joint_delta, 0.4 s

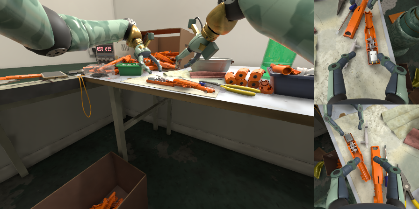R joints 71 -2 -54 89 48 -75 95, 464 179 60, 31 64 -70, 90 -44 0, 22, tips 0 -17 96, 0 16 97. L joints 75 54 -48 65 112 -102 0, 468 274 40, -10 -68 -72, -98 18 -3, 36, tips 0 24 96, 0 -24 97. Torso joints 180. Head 32 23. Camera 119 49 95, 78 48 -39, 52 -85 0

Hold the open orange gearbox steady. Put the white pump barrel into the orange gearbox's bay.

R542410498335496553453500t500500500i500500500 L405541547510598552510501t500500500i500500500
